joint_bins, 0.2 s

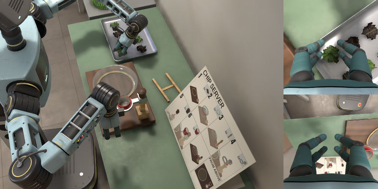R joints 142 77 -122 125 -70 99 130, 362 -300 200, 0 1 -100, -12 99 1, 18, tips 19 -17 131, 19 17 131, -19 17 131, -19 -17 131. L joints 101 39 -118 86 -71 97 106, 435 261 39, -43 20 -88, 43 90 0, 29, tips 19 23 131, 19 -23 131, -19 -31 131, -19 31 131. Torso joints 667. Base. Camera 394 -864 1200, 8 58 -81, 99 -13 1

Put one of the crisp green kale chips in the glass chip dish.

128 128 128 128 128 128 128 42 128 128 128 128 128 128 128 128 128 128 128 128 132 129 130 129 130 133 129 67 128 128 128 128 128 128 128 128 128 128 128 128 128 128 128 128
